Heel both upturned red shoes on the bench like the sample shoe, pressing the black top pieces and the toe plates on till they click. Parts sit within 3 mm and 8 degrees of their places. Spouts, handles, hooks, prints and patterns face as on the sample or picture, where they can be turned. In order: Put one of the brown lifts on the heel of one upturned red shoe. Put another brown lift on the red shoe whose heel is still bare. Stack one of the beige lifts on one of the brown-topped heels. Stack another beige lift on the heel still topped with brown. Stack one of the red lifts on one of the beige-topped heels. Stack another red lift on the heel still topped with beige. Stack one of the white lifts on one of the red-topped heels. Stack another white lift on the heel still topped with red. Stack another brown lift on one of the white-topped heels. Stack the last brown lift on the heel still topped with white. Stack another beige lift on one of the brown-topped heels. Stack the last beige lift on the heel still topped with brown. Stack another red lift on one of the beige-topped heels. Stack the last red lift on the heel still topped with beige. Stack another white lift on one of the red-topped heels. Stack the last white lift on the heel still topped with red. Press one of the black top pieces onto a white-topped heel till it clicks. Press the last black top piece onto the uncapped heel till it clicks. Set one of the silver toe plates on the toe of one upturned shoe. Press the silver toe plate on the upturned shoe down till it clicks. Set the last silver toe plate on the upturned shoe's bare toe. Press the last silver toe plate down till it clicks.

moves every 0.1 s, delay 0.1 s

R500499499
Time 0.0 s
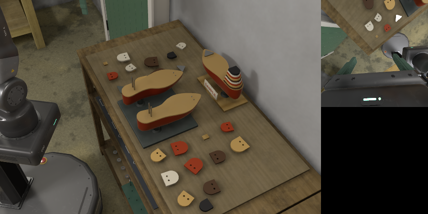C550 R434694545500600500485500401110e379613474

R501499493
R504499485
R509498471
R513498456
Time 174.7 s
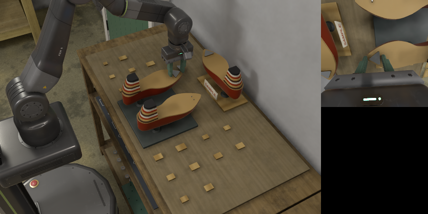C550 R518738496500600499411500455041e444629474

hold
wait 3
R499493500
R499488499
R497492498
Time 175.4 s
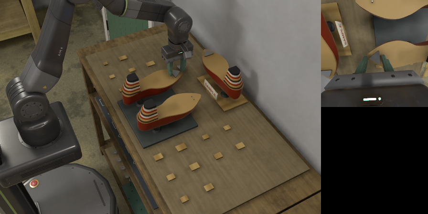C550 R518737496500600500411500455041e443629473

R496498497
hold
R498500499
R499500500500500500460
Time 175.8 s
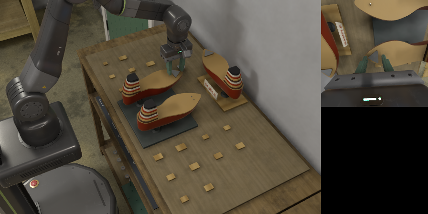C550 R517736495500600500411500455041e442628473

hold
hold
hold
hold
hold
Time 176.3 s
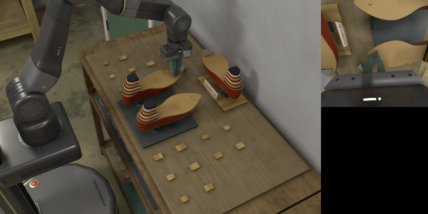C550 R517736495500600500411500455001e442628473

hold
hold
R499503499
R499506499
R499509499
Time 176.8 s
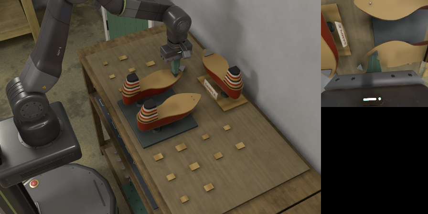C550 R517737495500600500411500455000e442628473

R499511500
R499516500
R499520500
R499520500
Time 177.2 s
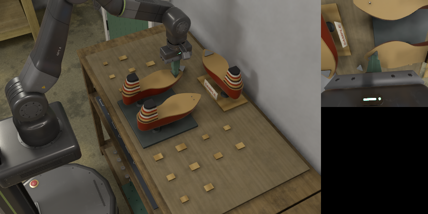C550 R517737495501600500411501455000e443628473

hold
hold
R499510500
R499501500
R499494500
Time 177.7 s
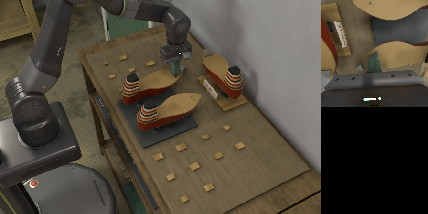C550 R517737495501600500411500455000e443628473

R499489500
R498490499
hold
hold
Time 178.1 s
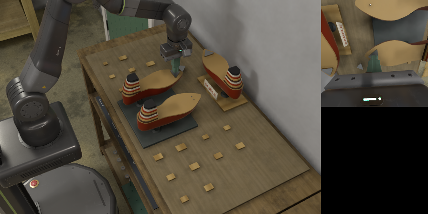C550 R517734495500600500411500455000e441627472

hold
R500498504501499500500
R502495511
R506495523500498500500
R510498537500496500500
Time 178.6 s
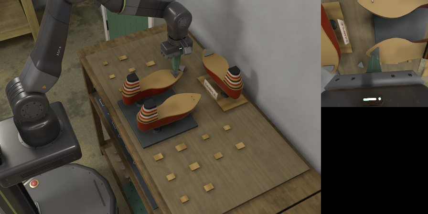C550 R518733499500600500411500454000e441627473

R512504545500495500540
R511512546500495500540
R510521543500496500540
R510529540500496499540
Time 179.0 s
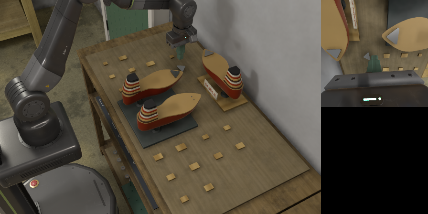C550 R523736517500600500415499448000e446634483

R508535532501497499540
R506539522501498500532
R503535513
R501525505
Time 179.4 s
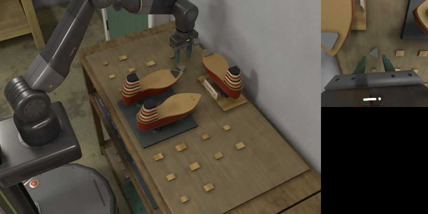C550 R526752530500600500417499445046e454645494

R499513500
R499505498
hold
hold
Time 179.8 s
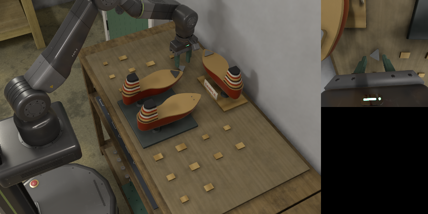C550 R526758531500600500417500445046e456649496

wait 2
R500504500
R500512500
R499516499
R499512499
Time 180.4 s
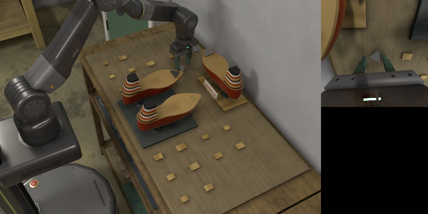C550 R526761531500600500417500445046e457650497

R499505499500500499473
hold
hold
hold
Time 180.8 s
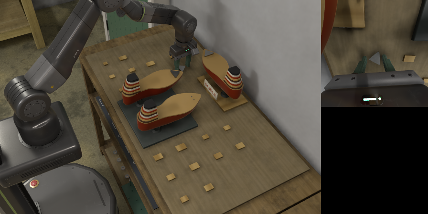C550 R526763531500600500417500445045e458652497

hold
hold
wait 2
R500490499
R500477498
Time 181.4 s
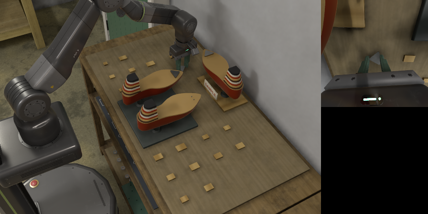C550 R526763531500600500417500445030e458652497

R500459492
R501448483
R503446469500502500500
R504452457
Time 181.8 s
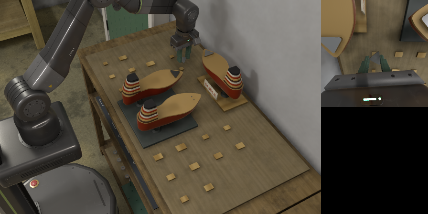C550 R527745526501600500417501445030e453644492

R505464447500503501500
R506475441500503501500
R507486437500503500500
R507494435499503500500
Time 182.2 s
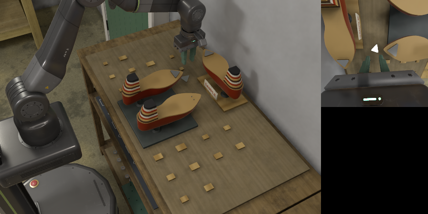C550 R530731503500600501414500449019e450634478

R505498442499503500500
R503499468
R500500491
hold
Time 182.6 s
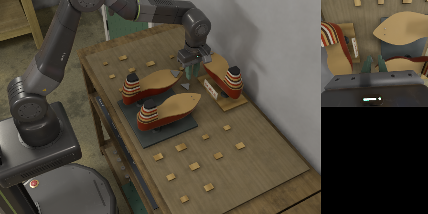C550 R532731484500600500413500451019e450631468

hold
R499502501500497500500
R499506502500494500500
R499508505500490500500
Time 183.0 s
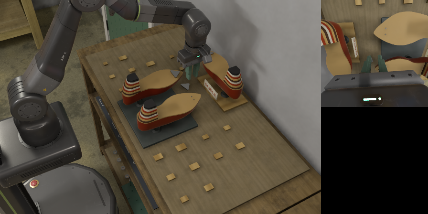C550 R532732484500600500414500449019e450632469

R499507508500485500532
R499505509500483500500
R499504509500482500500
R499503508500482500500
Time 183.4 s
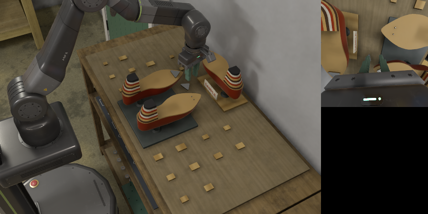C550 R532735487500600500427500431037e451633470

R500503508500483500500
R500503508500483500500
R499503509500482500500
R499503509500482499500
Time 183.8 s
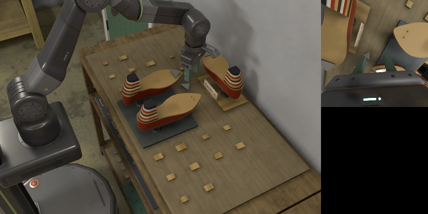C550 R532736491500600500448499415051e452634472

R499504508500483499500
R499504508500483500500
R500504508500483500500
R500506508500482500500
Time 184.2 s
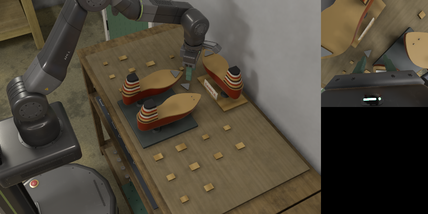C550 R532738495500600499472500404051e453635475

R499508508500482500500
R499513509501483500500
R499520508501484500500
R499529506500487500500
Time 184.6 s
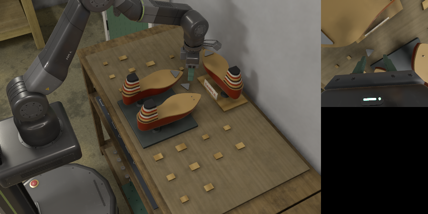C550 R532743499500600500498500400051e454637477

R499534504500490500500
R499529502500495500500
R500519500
R499508500
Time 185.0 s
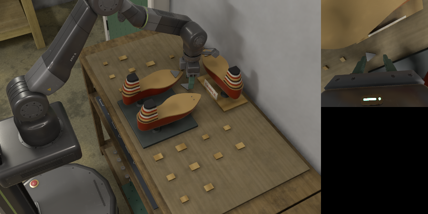C550 R532756500500600500510500401051e459643480

hold
R499499500
hold
hold
R499502501500499500500
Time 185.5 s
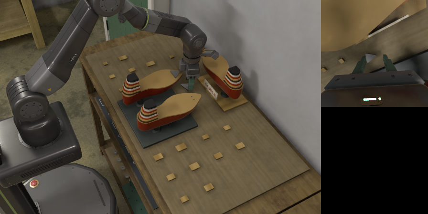C550 R532758500500600500510500400051e460644481

R499506505
R498511508500499500500
R498515508
R499515505
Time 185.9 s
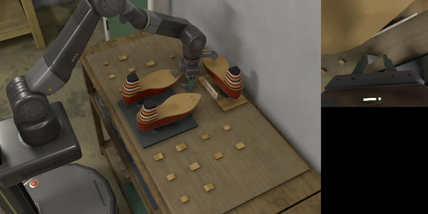C550 R532761503500600500511500401051e461646482

R500511501
R499506499500500500474
hold
R499500500
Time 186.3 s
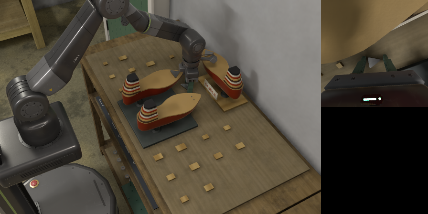C550 R532766504500600500511500401051e463648484

hold
hold
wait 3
R499491499
R499480499
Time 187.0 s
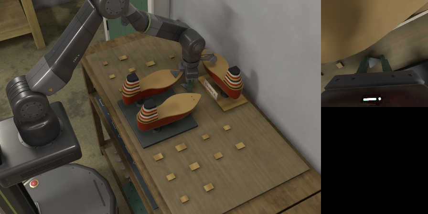C550 R532766504500600500511500401035e463648484

R499464499
R499451498
R500443495500501500500
R500443491500502500500
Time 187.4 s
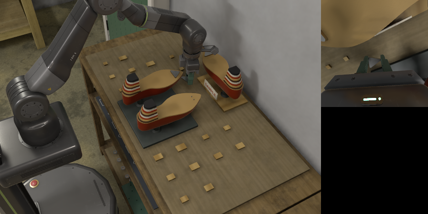C550 R532752503500600500511500401035e458642481

R500451484500503500500
R501462476500505500500
R503478462500508500500
R504491450500510500500
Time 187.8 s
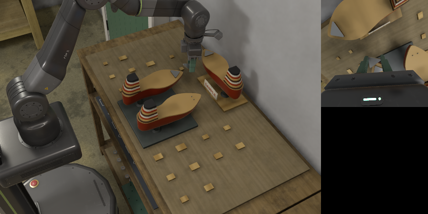C550 R532731497500600500506500400035e451634474

R503501442500511500500
R503505442500511500500
R503508450499510500500
R502511461499508500500
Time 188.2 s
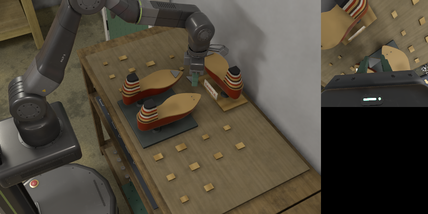C550 R535730474500600501491501400035e451631464

R500512477499505500500
R499512490
R499507498
hold
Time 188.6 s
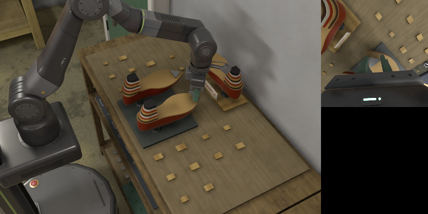C550 R535735462500600500483500402035e454632460

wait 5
R499499501
hold
hold
R498499500
hold
hold
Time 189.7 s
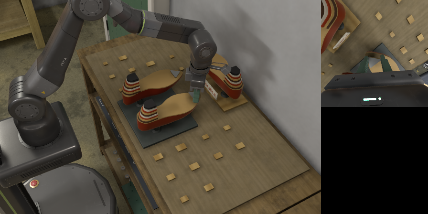C550 R535736462500600499483499402035e454632460

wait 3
R499500500
R499502500501501500500
R499504499
R499505499
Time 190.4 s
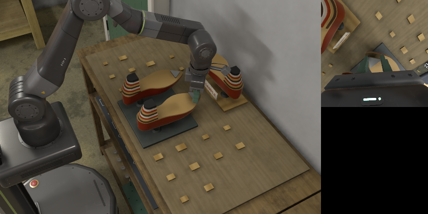C550 R535736462500600500482500402035e454632460

R499505500
R499505500
R499505500
R499499500
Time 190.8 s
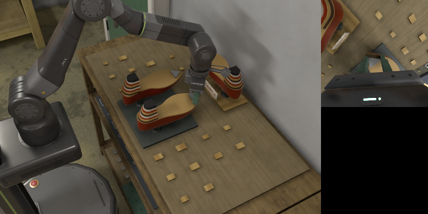C550 R535738462500600500482500402035e455633460

hold
hold
hold
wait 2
R499499500500500499511
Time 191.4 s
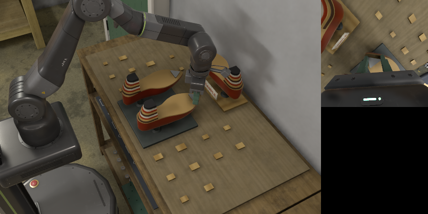C550 R535738462500600500482500402035e455633460

hold
hold
hold
hold
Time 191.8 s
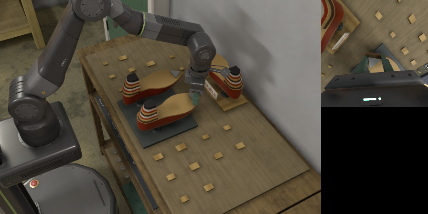C550 R535738462500600500482500402047e455633460

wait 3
R498494500
R498489501
R494491503
R490497505
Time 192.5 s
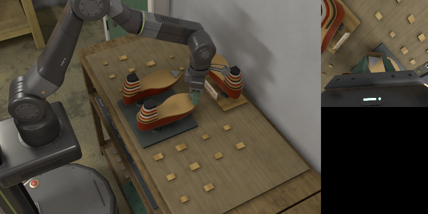C550 R535736462501600500482500402046e454632460

R492500504
R497500502
hold
R499500500500500500460
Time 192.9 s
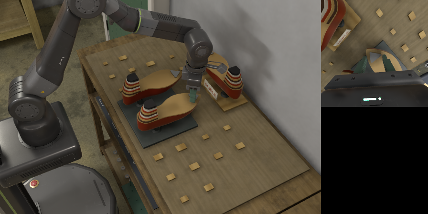C550 R533736464501600500482500402046e452631460

R499499500500500500460
R499499500500500500460
hold
R499499500500500500460
R499499500500500500478
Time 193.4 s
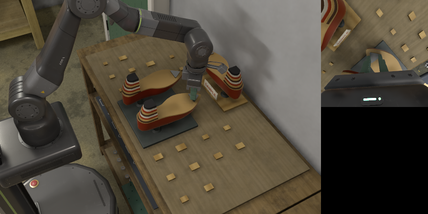C550 R533736464500600500482500402011e452631460

hold
hold
hold
hold
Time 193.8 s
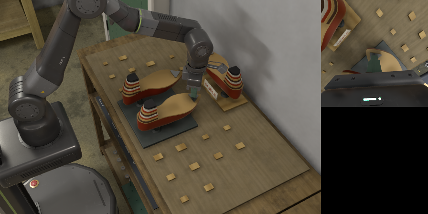C550 R533735464500600500482500402000e452631460

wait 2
R499503500
R499507500
R499509500
R499511500
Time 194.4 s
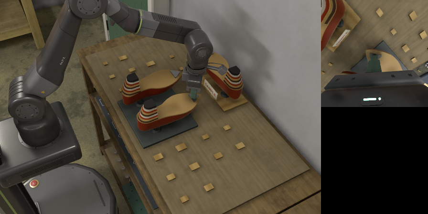C550 R533737464500600500482500402000e453631460

R498516500
R498520500
R498521500
hold
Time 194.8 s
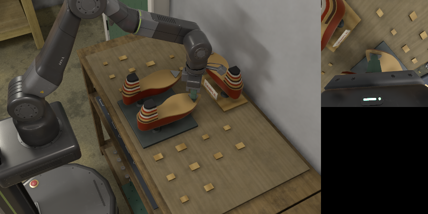C550 R533737464502600500482501402000e453632460

hold
R499510500
R499501500
R499494500
R499489500
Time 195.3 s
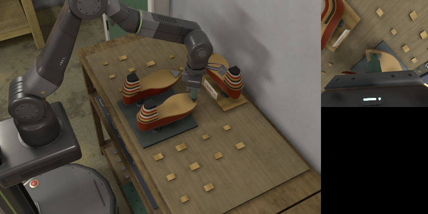C550 R533737464500600500482500402000e453632460

R498490500
hold
hold
hold
R499489500500500500540
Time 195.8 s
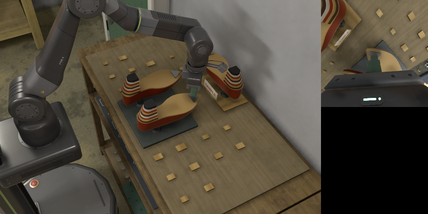C550 R533734464500600500482500402000e452631460

R498478499500500500540
R493467497500500500540
R486462494500500500540
R478461489500500500532
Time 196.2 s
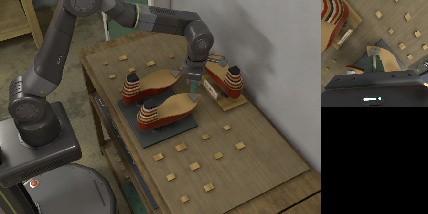C550 R532726463500600500482500402018e448628459

R472465486
R471473486
R475481488
R484489492
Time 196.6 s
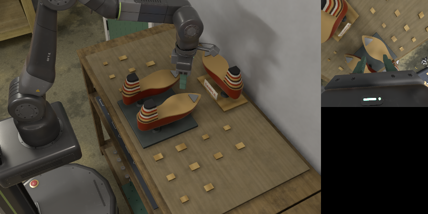C550 R521712458500600500482500402050e435620455

R492495496
R497498499
hold
hold
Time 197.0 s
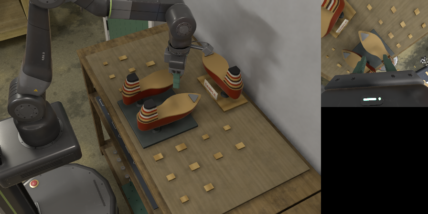C550 R517709456500600500482500402050e430619453

hold
hold
hold
hold
